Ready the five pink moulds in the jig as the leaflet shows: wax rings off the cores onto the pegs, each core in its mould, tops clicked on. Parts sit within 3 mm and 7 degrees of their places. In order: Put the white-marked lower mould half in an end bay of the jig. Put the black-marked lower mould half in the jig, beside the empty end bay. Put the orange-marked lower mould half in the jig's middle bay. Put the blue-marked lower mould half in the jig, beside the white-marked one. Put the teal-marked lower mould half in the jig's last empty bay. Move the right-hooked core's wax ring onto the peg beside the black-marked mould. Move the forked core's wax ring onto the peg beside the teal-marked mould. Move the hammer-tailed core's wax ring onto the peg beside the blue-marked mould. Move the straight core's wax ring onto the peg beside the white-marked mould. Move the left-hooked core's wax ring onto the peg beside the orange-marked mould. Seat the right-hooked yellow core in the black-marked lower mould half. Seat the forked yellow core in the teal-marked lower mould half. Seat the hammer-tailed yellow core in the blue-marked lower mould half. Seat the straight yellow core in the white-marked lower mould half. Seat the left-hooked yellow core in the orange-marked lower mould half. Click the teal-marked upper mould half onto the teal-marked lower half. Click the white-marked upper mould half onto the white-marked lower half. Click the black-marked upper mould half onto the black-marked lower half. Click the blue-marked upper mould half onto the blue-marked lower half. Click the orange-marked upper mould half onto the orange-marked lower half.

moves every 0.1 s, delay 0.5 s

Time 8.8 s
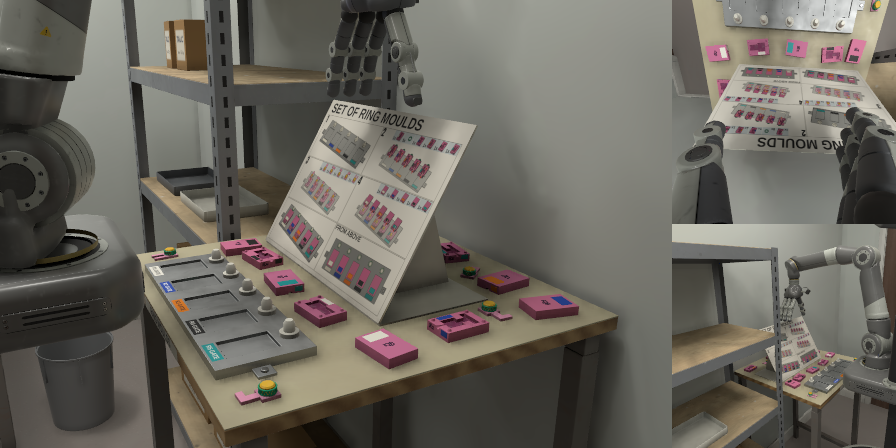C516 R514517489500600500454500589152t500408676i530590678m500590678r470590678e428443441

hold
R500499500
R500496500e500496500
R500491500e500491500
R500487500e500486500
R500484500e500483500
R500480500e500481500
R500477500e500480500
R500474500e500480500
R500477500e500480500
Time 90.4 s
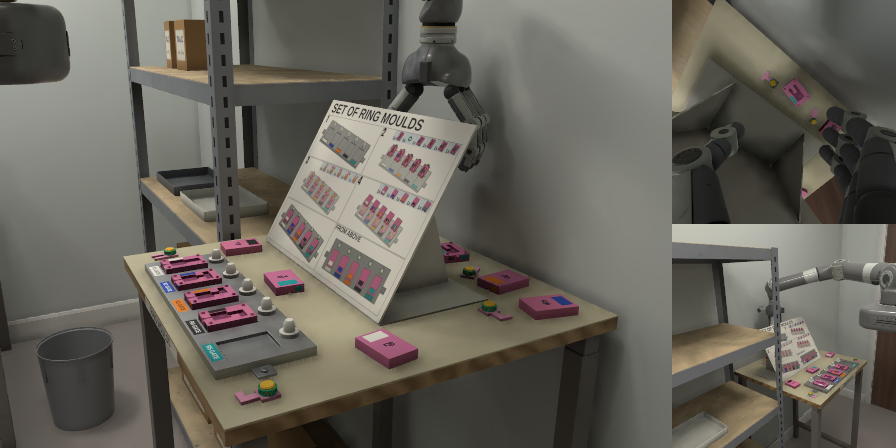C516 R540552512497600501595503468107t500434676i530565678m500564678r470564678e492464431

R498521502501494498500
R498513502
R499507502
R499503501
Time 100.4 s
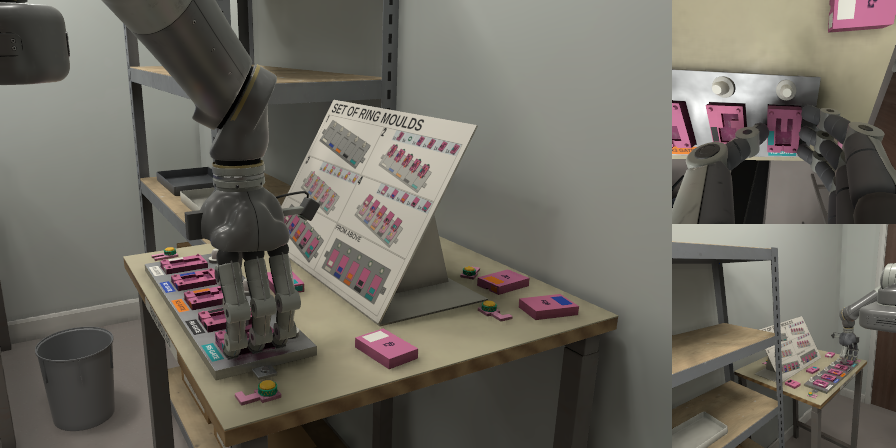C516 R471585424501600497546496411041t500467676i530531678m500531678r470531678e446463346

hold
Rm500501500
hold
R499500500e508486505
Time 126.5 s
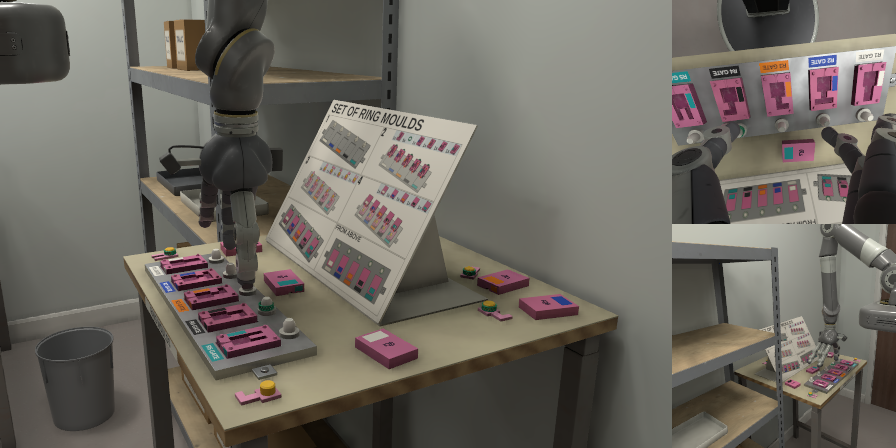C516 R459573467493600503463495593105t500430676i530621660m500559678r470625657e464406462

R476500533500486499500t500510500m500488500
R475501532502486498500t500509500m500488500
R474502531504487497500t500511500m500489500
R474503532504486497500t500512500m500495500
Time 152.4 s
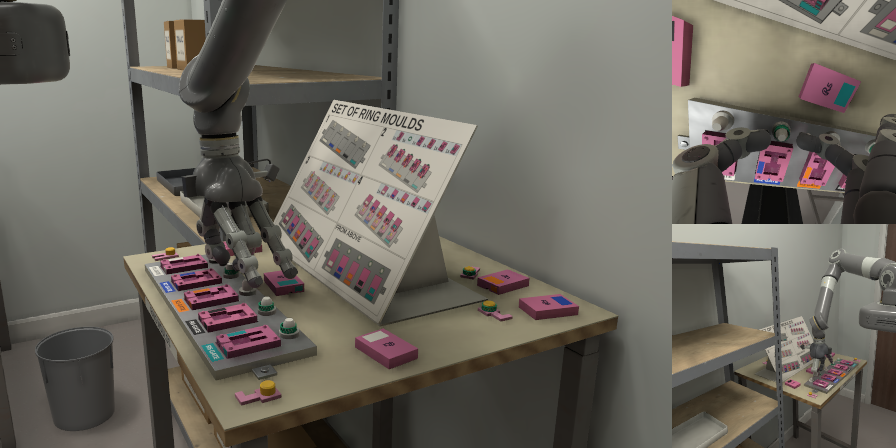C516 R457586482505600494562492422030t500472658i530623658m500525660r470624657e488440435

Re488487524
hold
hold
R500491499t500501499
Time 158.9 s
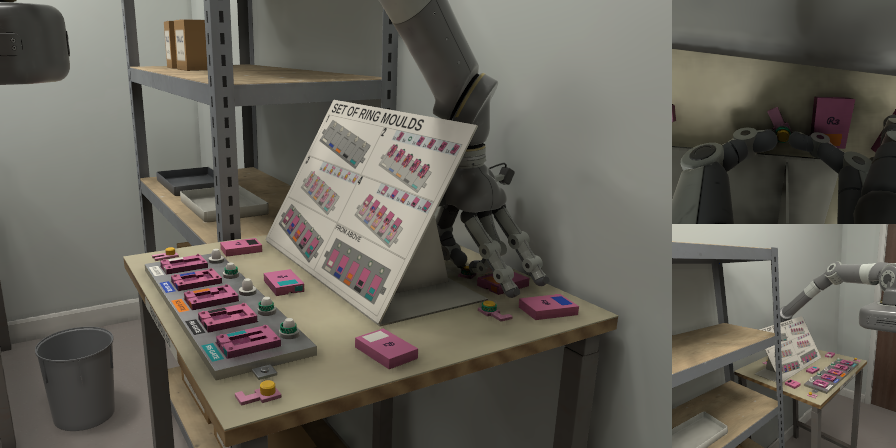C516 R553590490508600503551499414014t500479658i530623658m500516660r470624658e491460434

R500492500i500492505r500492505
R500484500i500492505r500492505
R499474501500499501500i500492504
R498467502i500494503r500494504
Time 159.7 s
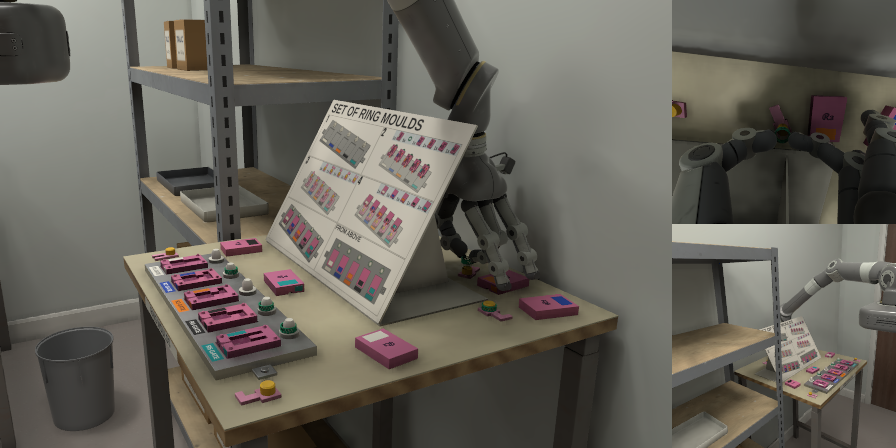C516 R553582490508600503552499414013t500479658i530603672m500516660r470604671e491454432

R494459506500497501500e492471499
R493455507500496500500e491471496
R490450507499495500500
R486446508499494500500
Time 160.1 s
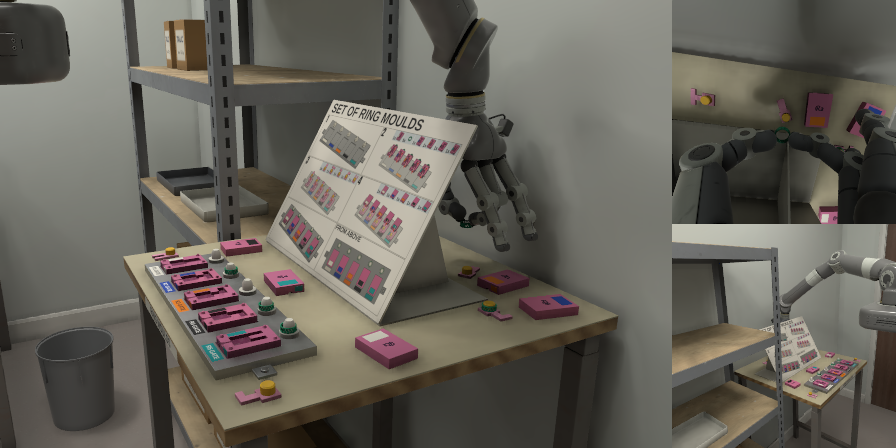C516 R551567492509600504555499416013t500479658i530600673m500516660r470601674e489442429

R480444509499494500500
R473446508499494500500
R466451506499494500500
R457462504499496500500
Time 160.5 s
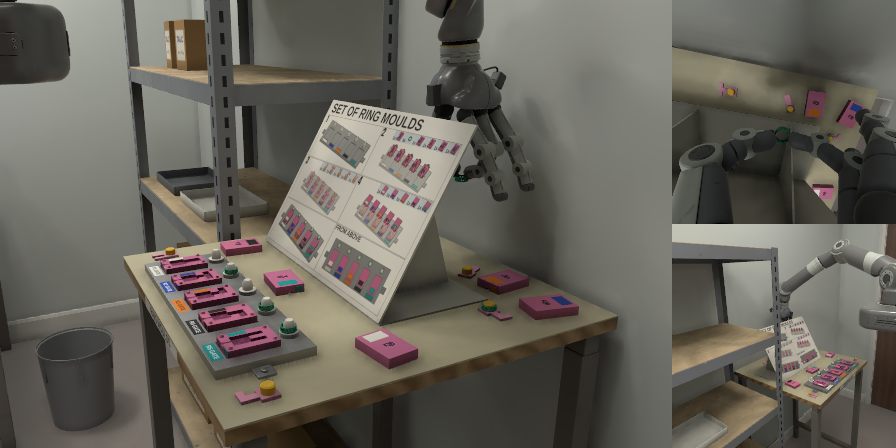C516 R548546495509599504560498420013t500479658i530600673m500516660r470600674e485428428

R449476502
R443492500498501501500
R440507498498502501500
R441520498499502501500
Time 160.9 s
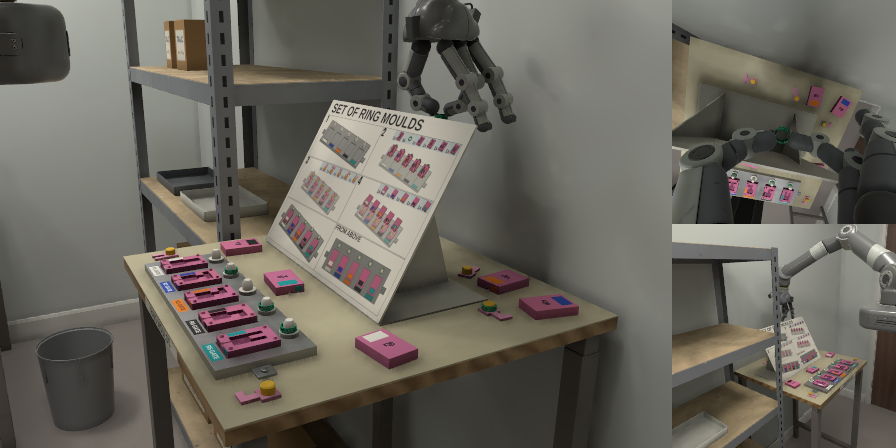C516 R536523498511599504567496426013t500479658i530600673m500516660r470600674e475410425

R444529499
R448535500499499501500
R450539501499498501500
R452541501500498500500
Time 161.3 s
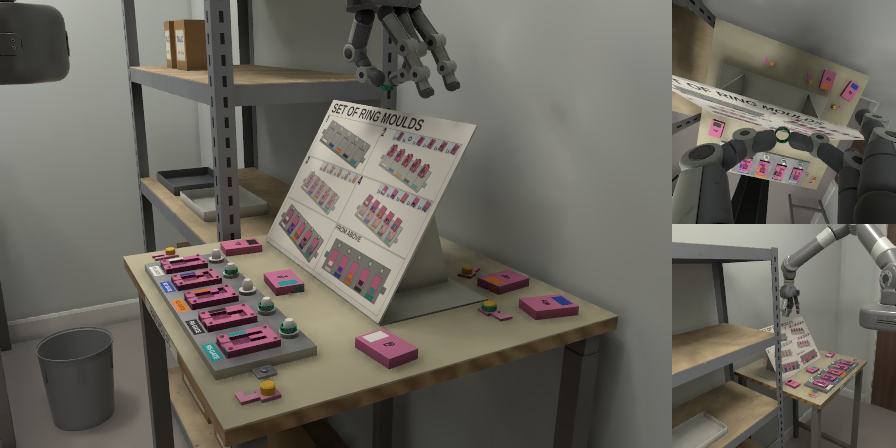C516 R512518498511599502566494426013t500479658i530600673m500515660r470600674e463396425

R453542501500497500500
R454543501500497500500
R455544502500497500500
R455544502500497500500e506521546
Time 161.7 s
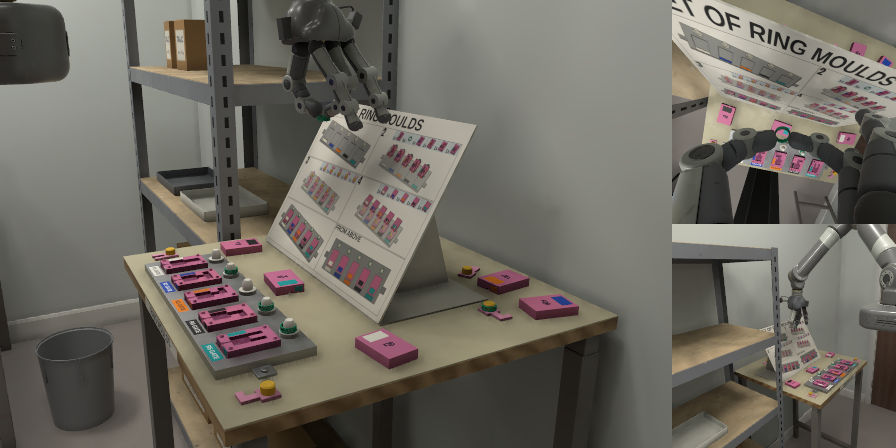C516 R488533498511599501567493426013t500479658i530600673m500515660r470600674e460393432

R456543501500498499500e508528545
R460543501500498499500e512535540
R466542502500498500500e516542532
R478536502500498500500e516540522
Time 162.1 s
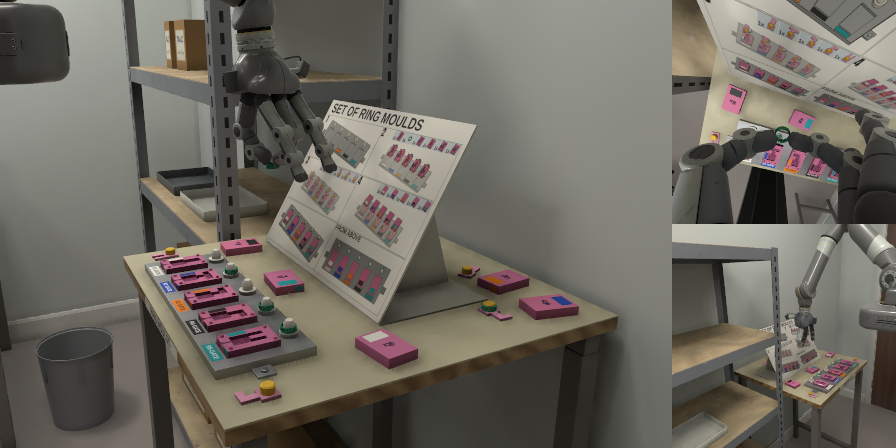C516 R468553499511599501570493429013t500479658i530600673m500515660r470600674e462398449

R489526501e512530512
R496517499
R499510499
R501505500
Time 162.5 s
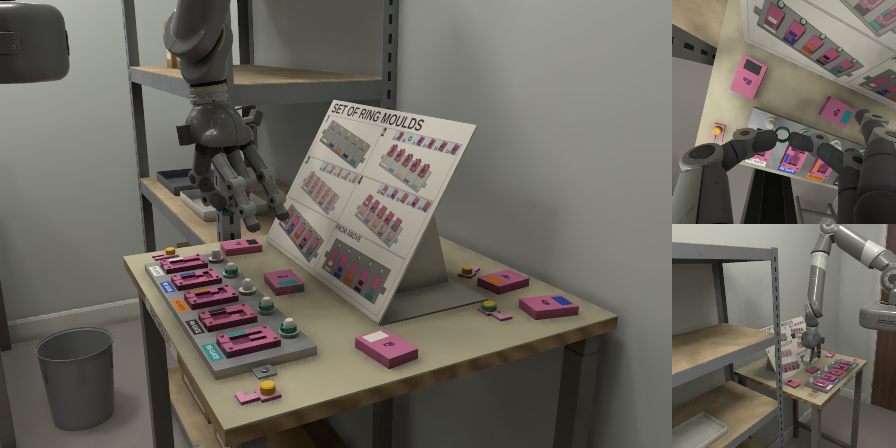C516 R450573500511599501572492431013t500479658i530600673m500515660r470600674e468414467

hold
R500500500
hold
hold
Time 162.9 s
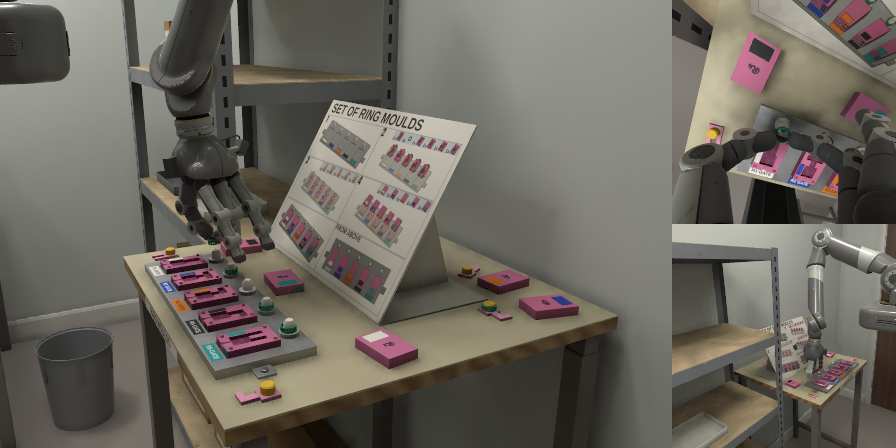C516 R447581500511599501573492432013t500479658i530600673m500515660r470600674e472424470

R501501499
R501503499
R501508499
R500512499
R500510500
R500506500
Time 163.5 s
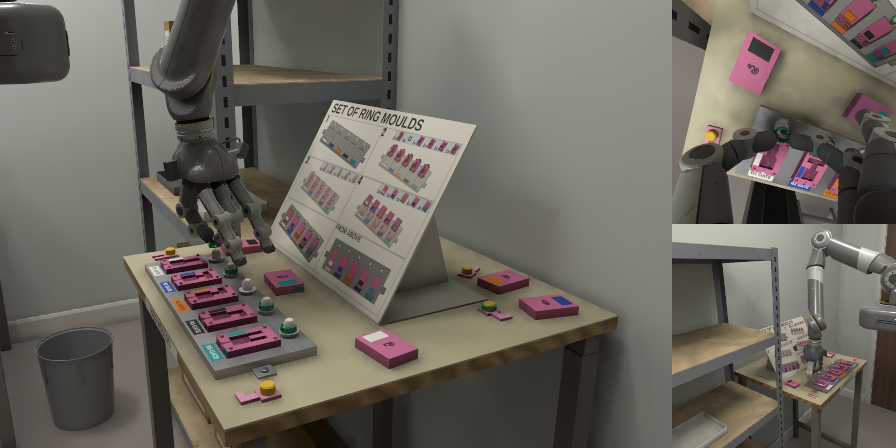C516 R447582500511599501573492432013t500479658i530600673m500515660r470600674e472424470

R500503500
R500501500
hold
hold
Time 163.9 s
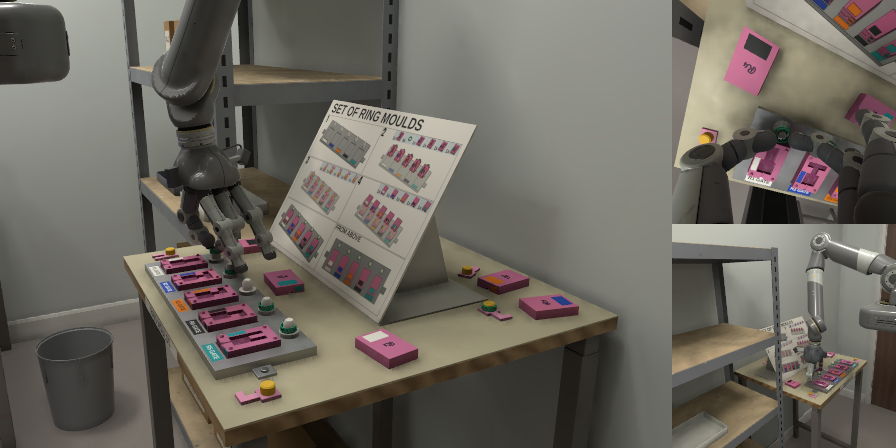C516 R447586499511599501573493432013t500479658i530600673m500515660r470600674e474429471

Rt500502499m500497498
R500499500t500499500m500499500
R500498500t500498500m500502500
Rt500497500m500503500
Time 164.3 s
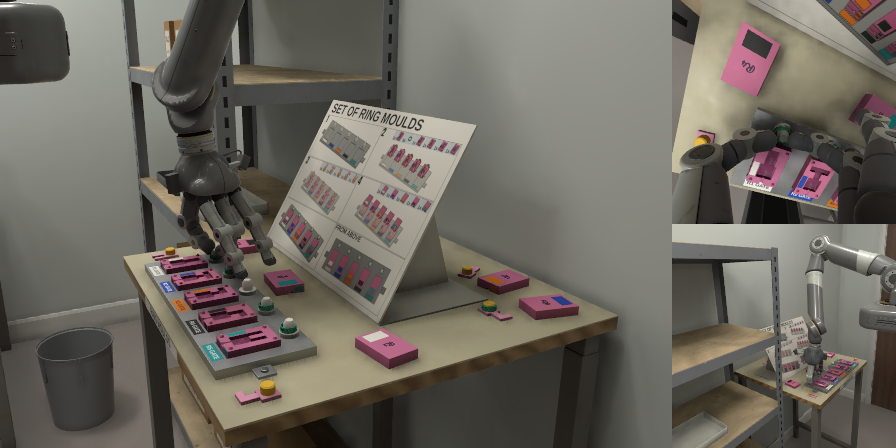C516 R447587499511599501573493432013t500479658i530600673m500516660r470600674e474430471

R500499500t500494500i500506497m500508500r500506497
R500499500i500514492m500509500r500515491
R500499500i500516490r500516490
Ri500515489r500513491
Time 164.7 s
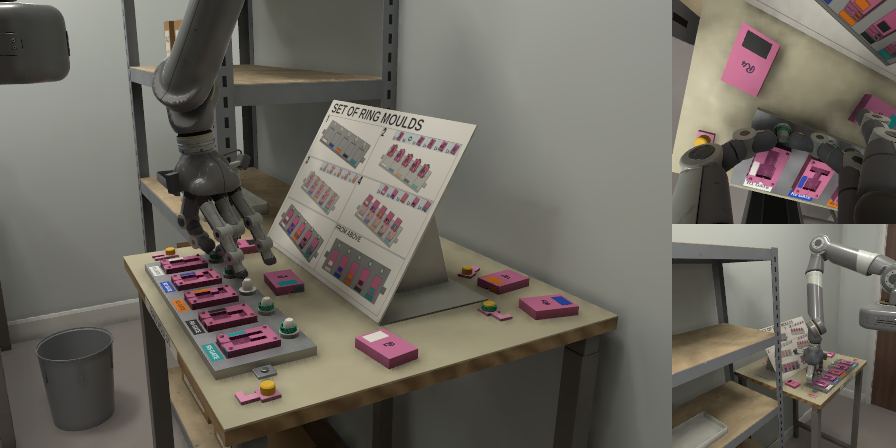C516 R448587499511599501573493432014t500478658i530600673m500516660r470600674e474429471

Ri500511491r500509493
Ri500508494r500506495
R500498500t500499500i500505496m500501500r500505495
R501491499
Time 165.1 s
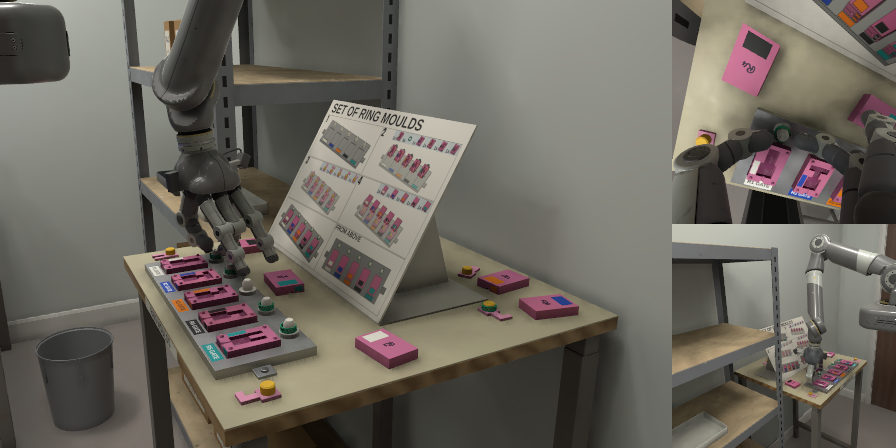C516 R447586499511599501573492432028t500473658i530612667m500524660r470613667e474429471

R502483497500501500500r500503497e495482493
R509479490500502500500i500503498r500503497e497477484
R520479480500504500500r500503497e499474474
R532481468501505499500i500502498r500503497e502475462
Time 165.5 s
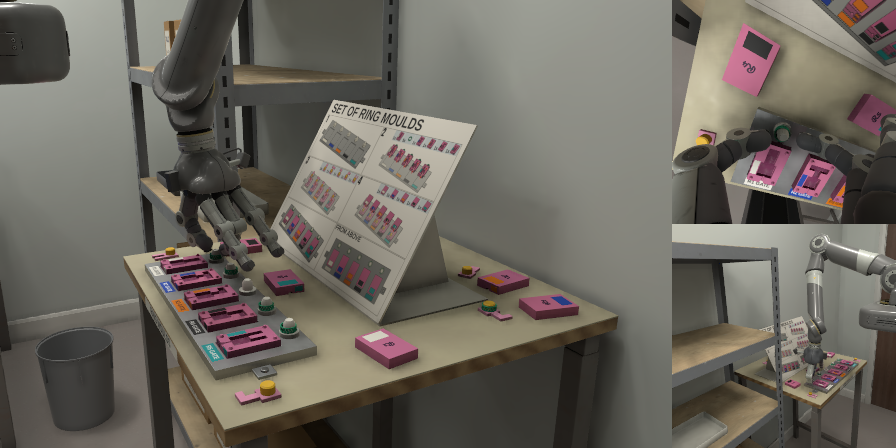C516 R447586499511599501573492432030t500472658i530625657m500526660r470622660e474428471

R540484460502507498500i500501499r500503497e505478452
R543486456503508497500r500506494e505482447
R544487454503508495500e503484446
R544487455503508494500e499486449
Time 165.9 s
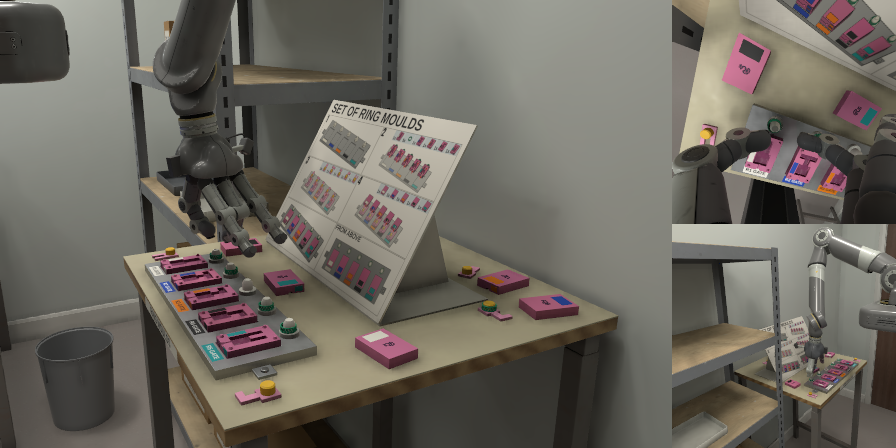C516 R452577495512599501571492430031t500472658i530624658m500526660r470619662e472419464

R544488456502508494500e496488453
R544489455501508494500
R544490455500508495500
R545492456499508497500
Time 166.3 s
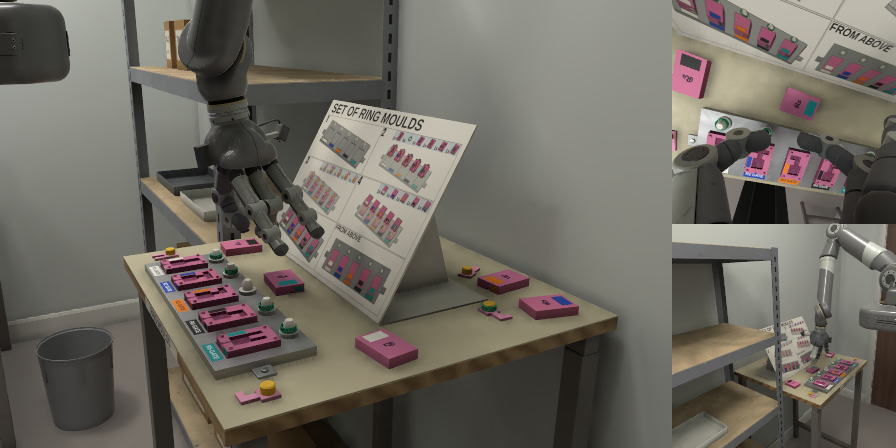C516 R471571476517598503562492422031t500472658i530625657m500526660r470618662e474410441

R544493458499508499500
R536496467499507501500
R528498475499505502500
R524499480499504502500e500499518
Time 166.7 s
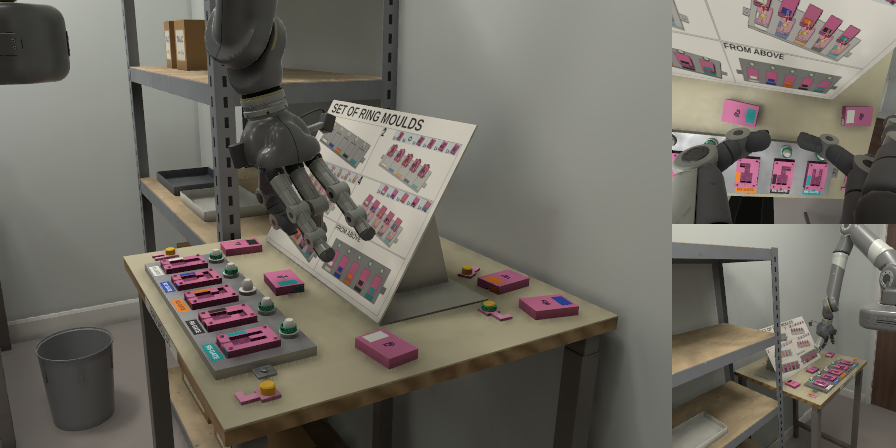C516 R491566456525597503551489415031t500472658i530625657m500526660r470619662e471405423

R522499481499504502500e501501529
R519501485499503503500e500504545
R516501490499502502500e500507550
R514500492499502502500e500510544
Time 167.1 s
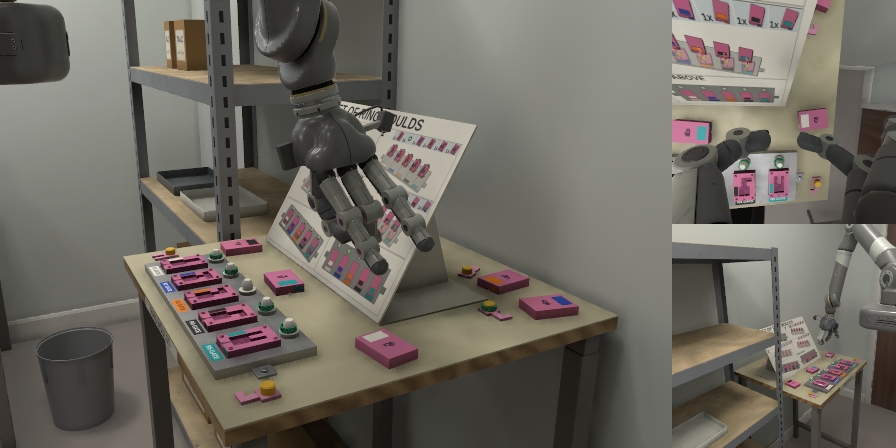C516 R507564440524597500542489410031t500472658i530625657m500526660r470619662e468402424

R514500492500502502500
R514501490500502502500
R514501490499502502500
R513501491499502503500
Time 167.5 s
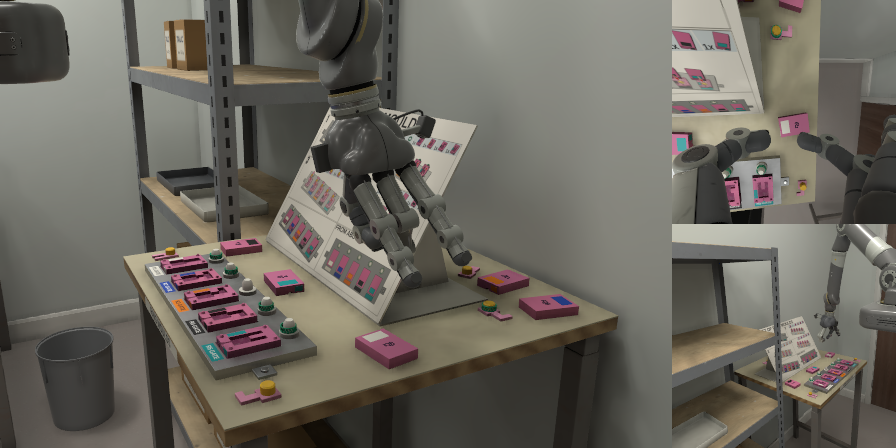C516 R515564433520598498539490408031t500472658i530625657m500526660r470619662e469403440

R514502492500502503500
R528506491501505505500
R543511492501508508500
R547515505501509510500
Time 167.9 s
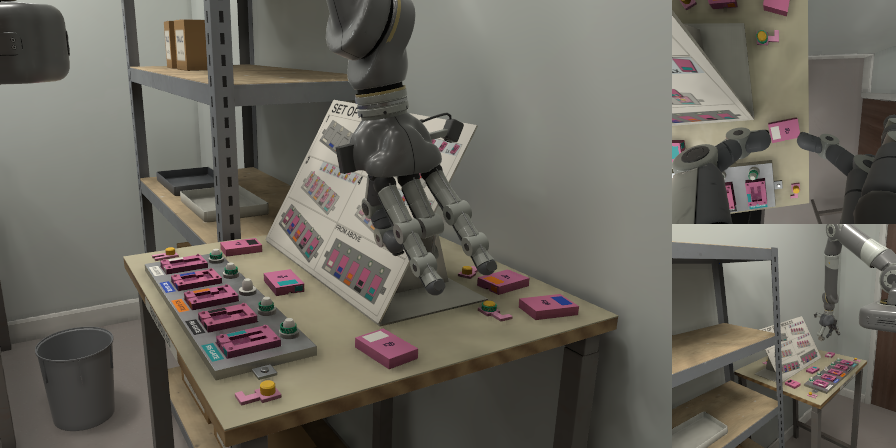C516 R522564429517599498536492407031t500472658i530625657m500526660r470619662e470408452

R544517521501509510500
R536518536500509509500
R530520548500509507500
R521521550499507504500
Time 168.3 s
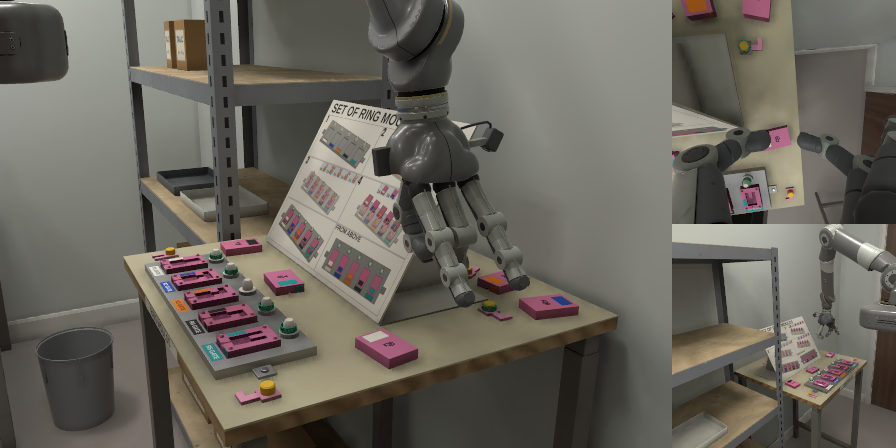C516 R534567425508600498529496404031t500472658i530625657m500526660r470619662e475421459

R512520545499504502500
R506518531500502500500
R502517516501501499500
R501514505
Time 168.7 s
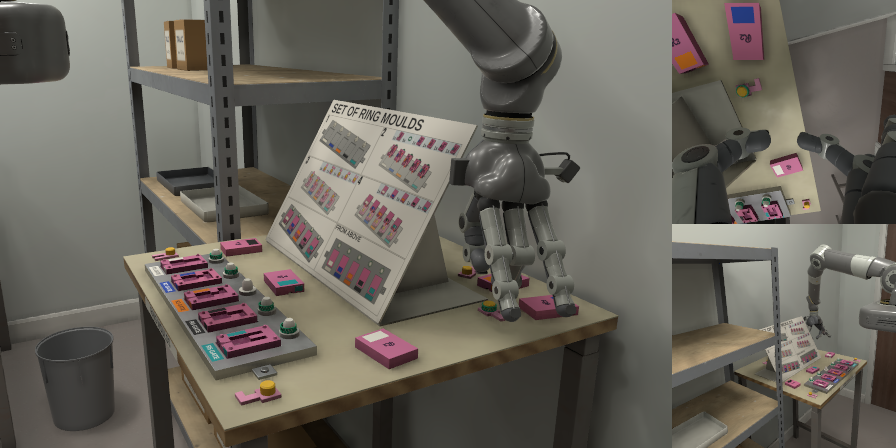C516 R550575440493600499515500401031t500472658i530625657m500526660r470619662e482445467

R501509500
hold
hold
hold
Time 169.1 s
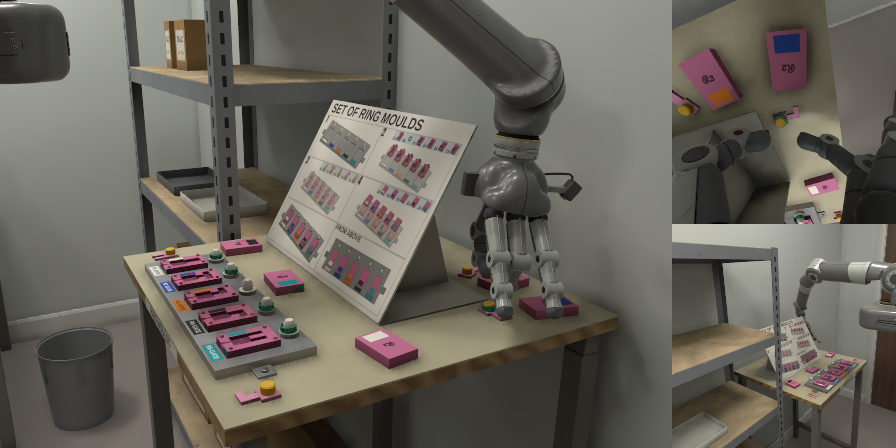C516 R554584454490600498511499401031t500472658i530625657m500526660r470619662e481457471

hold
R499502501500498500500
R498505501500496500500
R499508500
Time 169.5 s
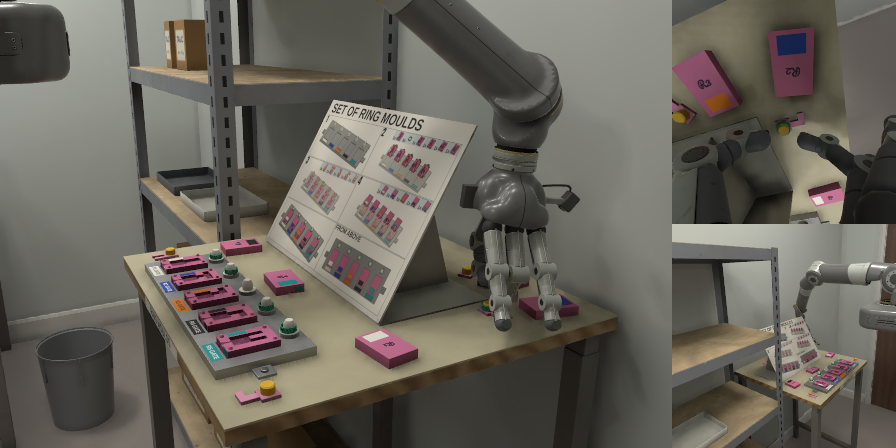C516 R554586454491600498511499401031t500472658i530625657m500526660r470619662e482459470

R500509499
R500507500
R500505500
hold
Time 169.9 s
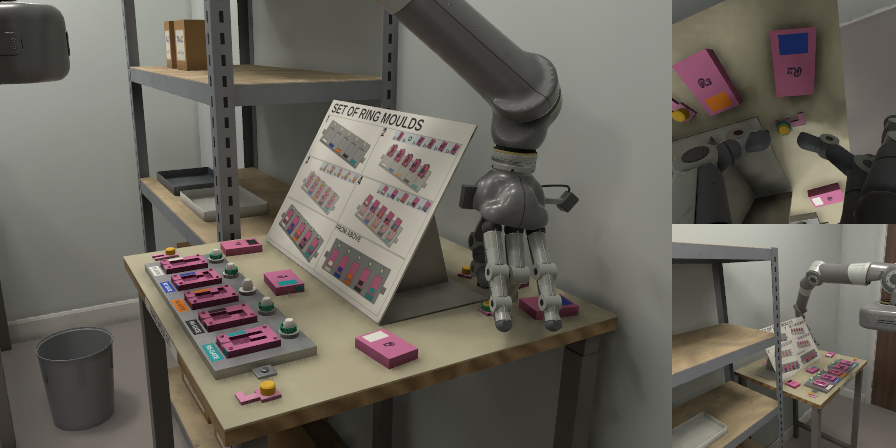C516 R553587454491600498514499401031t500472658i530625657m500526660r470619662e482459471

hold
hold
Rt500505500m500495500
hold
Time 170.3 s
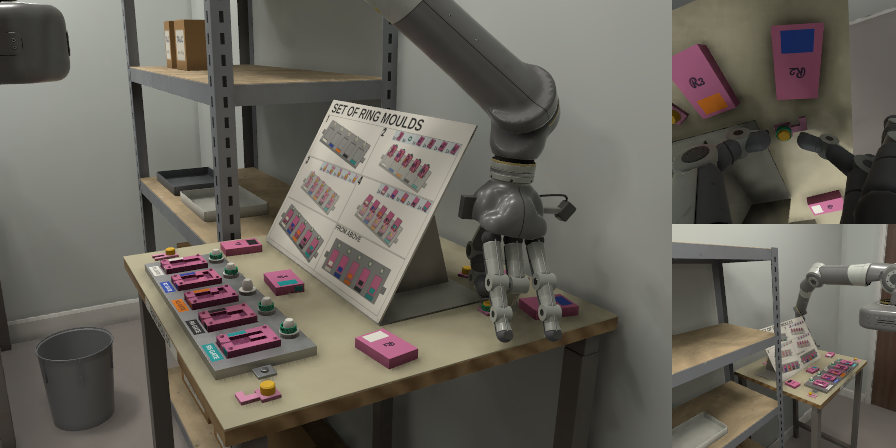C516 R553590454491600498514499401031t500472658i530625657m500526660r470619662e482462470

Rm500495500
Rt500503500m500495500
Rt500503500m500495500
Rm500495500
Rt500503500m500495500
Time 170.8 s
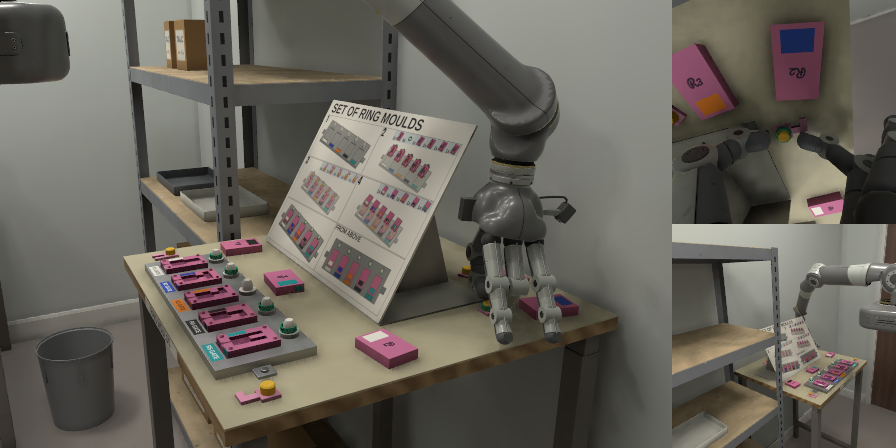C516 R553590454491600498514499401027t500474658i530625657m500524660r470619662e482462470

Rt500504500m500495500
Rt500504500m500495500
Rt500500499m500498498
Rt500502498i500495505m500494496r500503498
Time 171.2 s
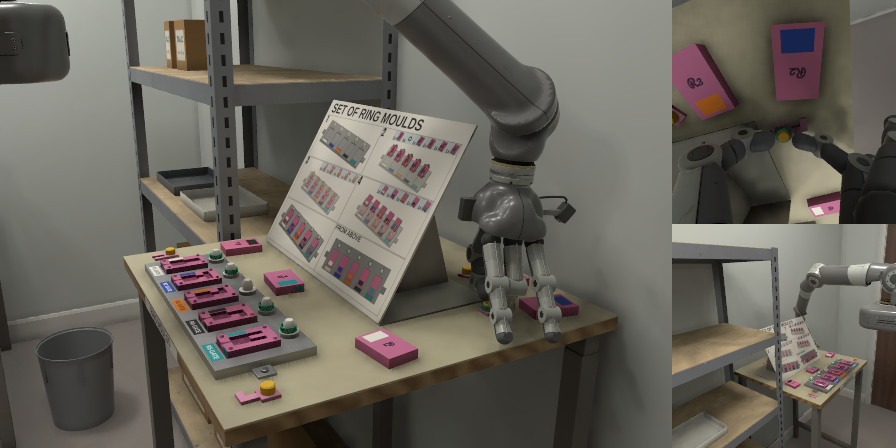C516 R553590454491600498514499401017t500477658i530625657m500518660r470619662e482462470

Ri500493506r500499501
Rt500504498i500493506m500494497r500496503
R500499501i500492506r500493505
R500498501i500492506r500494505
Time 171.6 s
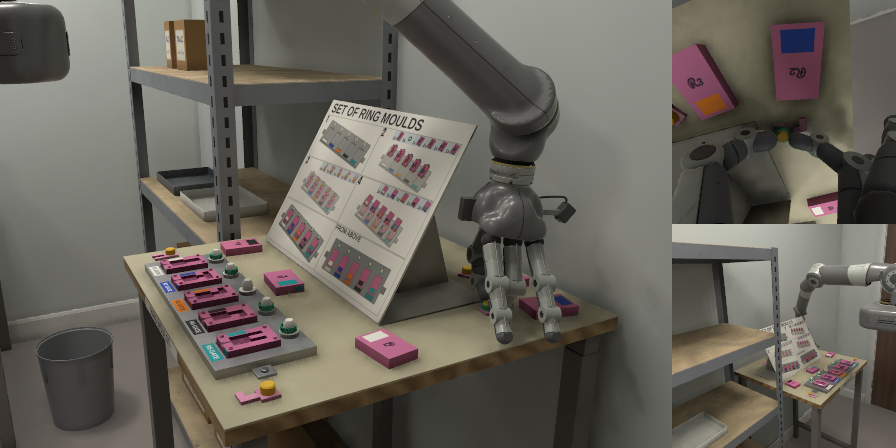C516 R553590454491600498514499401013t500479659i530625657m500516662r470619662e482462470

R500497500i500492506r500493505
R499495499i500492505r500493504
R499492500i500494504r500496502
R499486497i500496503r500497502
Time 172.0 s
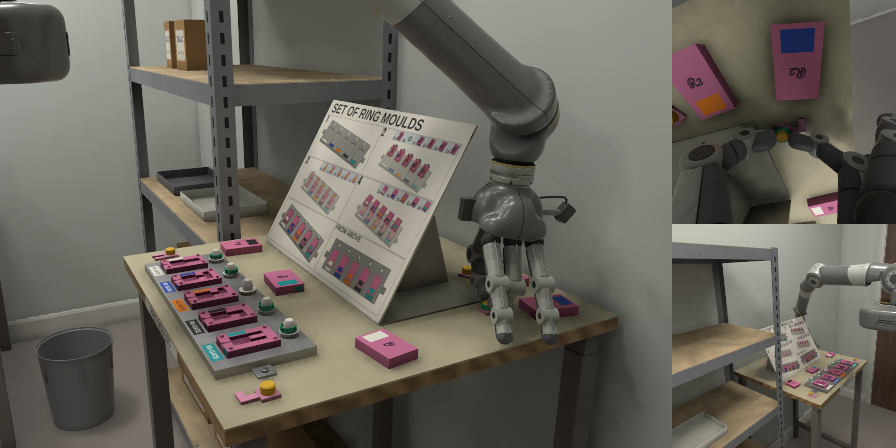C516 R553590454491600498514499401013t500478659i530618663m500515660r470617664e482462470

R499479490500499500500i500496502r500494503
R495478477500498500500i500498501r500494503
R490480464500497501500i500500499r500496502
R482483456500496501500i500498501r500497501
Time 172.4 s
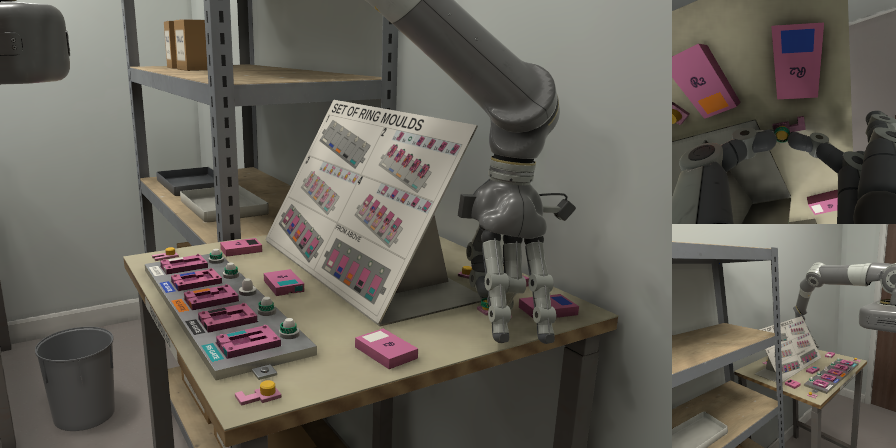C516 R553589454491600498514499401013t500478659i530608670m500515660r470608670e482460470

R474485452500494500500
R466486457500493500500i500496502m500494498e496468490
R460486468499492500500e492468495
R454489485498491500500
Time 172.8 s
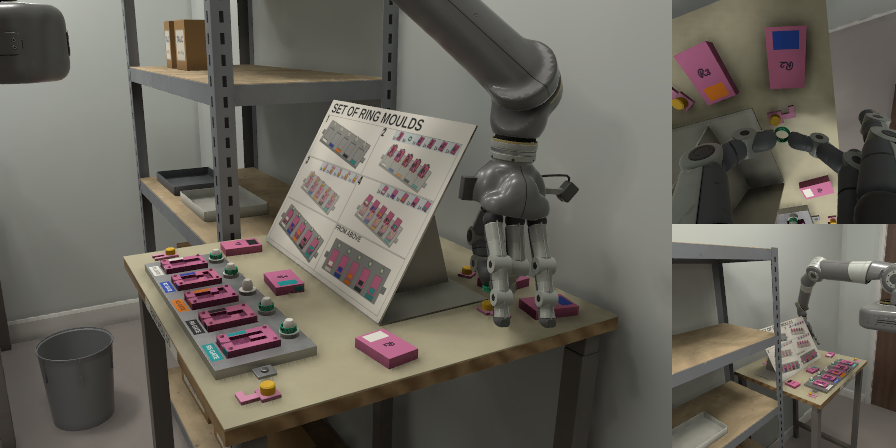C516 R551580447492600498516499401013t500478659i530604672m500515660r470602673e482450468

R449492502498491500500
R446494515498492500500
R445497524497492500500
R445500531497492500500
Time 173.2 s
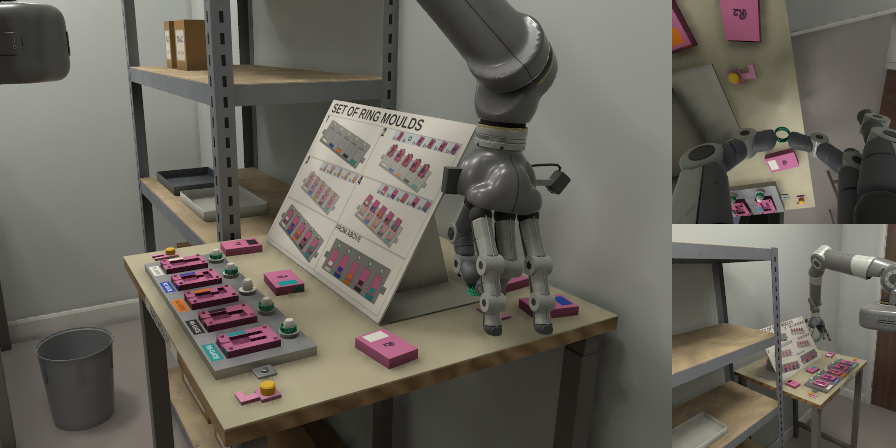C516 R539573428492600498526500403013t500479659i530601673m500515661r470599674e480434463

R447501535498492500500
R449502536499492500500
R449504536499492501500
R450505537499492501500
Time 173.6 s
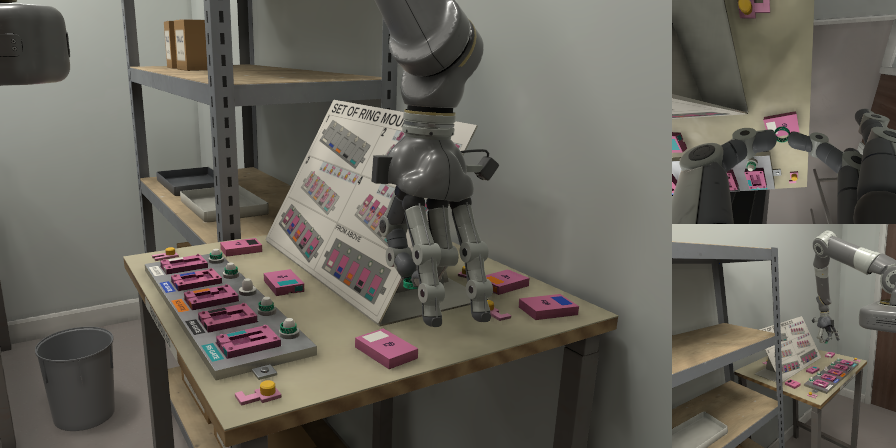C516 R516570429494600494538497408013t500479659i530600674m500515661r470599674e471420468

R450506538499492500500
R454509535499493500500
R460513529499494501500
R472516521500495501500
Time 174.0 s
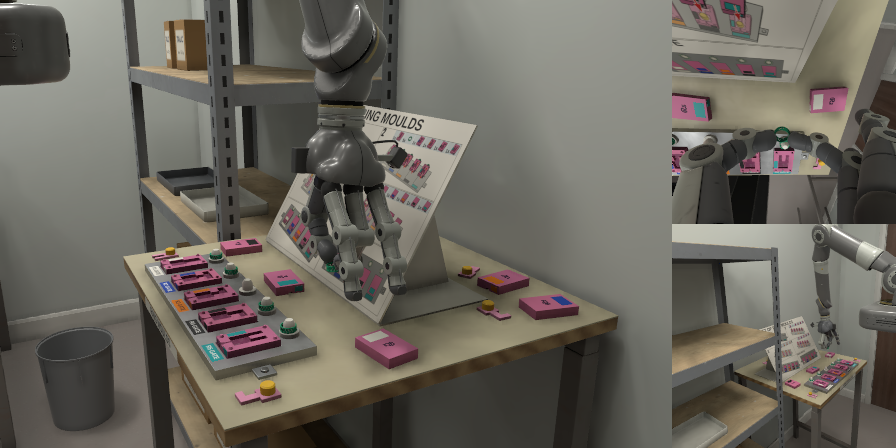C516 R492571445496600491550494414013t500479659i530600674m500515661r470599674e460411475

R485517511
R495514504
R499510501
R500505501
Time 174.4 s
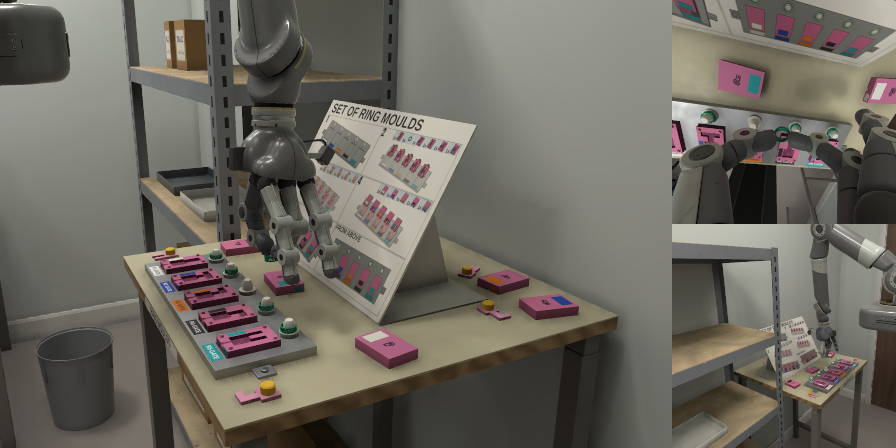C516 R471574461498599488560492420013t500479659i530600674m500515661r470599674e453410482

hold
hold
R501501499500499500500
R502504498
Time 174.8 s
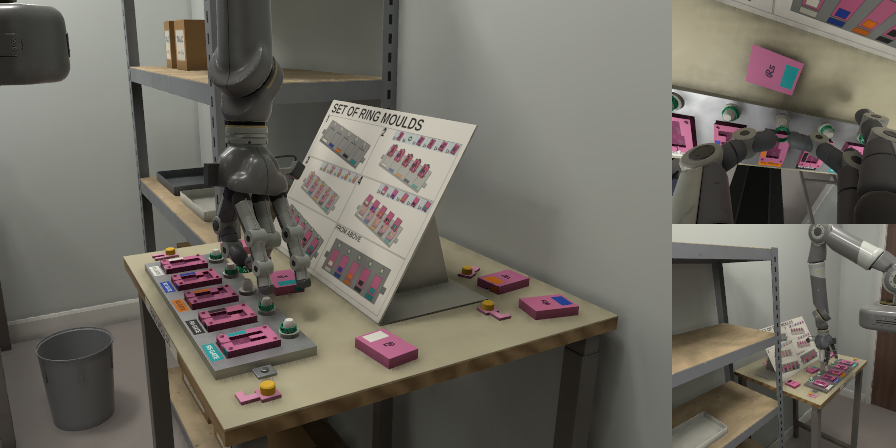C516 R465581465498599488562492422013t500479659i530600674m500515661r470599674e459414481

R501508499
R501511499
R501510500
R500507500
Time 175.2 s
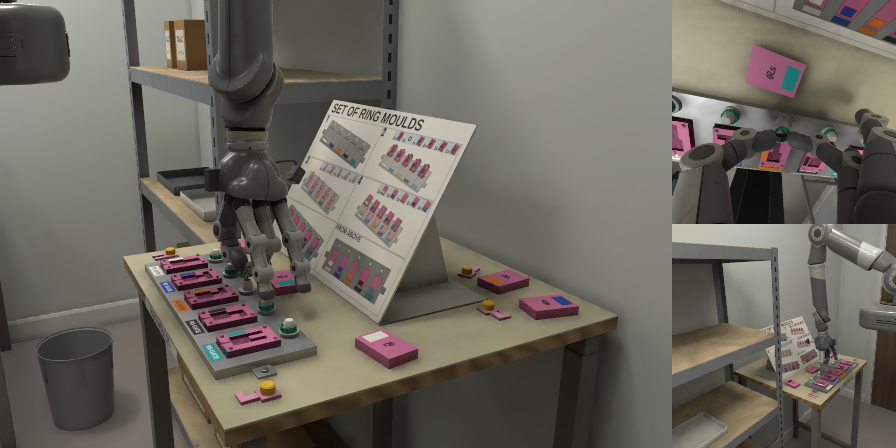C516 R465582465498599489562493422013t500479659i530600674m500515661r470599674e460415480

hold
hold
hold
Rt500502499m500497498
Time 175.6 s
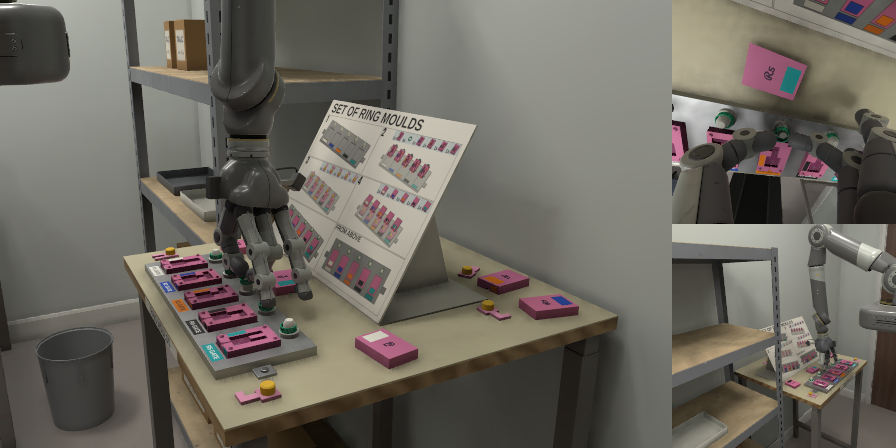C516 R466586465498599488563492423013t500479659i530600674m500515661r470599674e464419478

R500499500t500501500m500499500
Rt500498500m500502500
R500499500t500497500m500503500
R500498500t500495500i500502499m500506500r500502499
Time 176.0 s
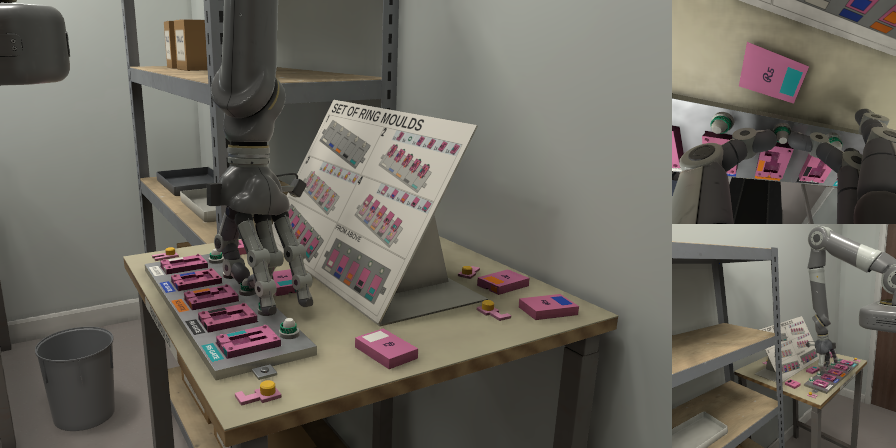C516 R466587465498599488563492423013t500479658i530600674m500515661r470599674e465419477

Rt500493499i500513493m500510499r500512493
Rt500496499i500516490m500508499r500519489
Ri500515490r500518488
Ri500510491r500513491
